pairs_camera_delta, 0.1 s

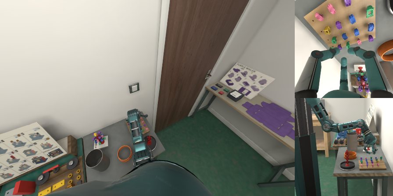R -130 208 865, -29 62 73, -41 61 -68, 25, tips 0 -21 153, 18 10 152, -18 10 152. Base. Head 20 47. Camera 880, 0 -68 -73

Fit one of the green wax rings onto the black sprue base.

position x=+4 y=-13 z=+28 rotation rx=-4.0 ry=-7.6 rz=-5.9 grip=+1 thumb thumb_x=+0 thumb_y=+0 thumb_z=+0 index index_x=+0 index_y=+0 index_z=+0 middle middle_x=+0 middle_y=+0 middle_z=+0 | base forward=+0 left=+0 turn_left=+0.0 | head pan=+0.1 tilt=+0.1
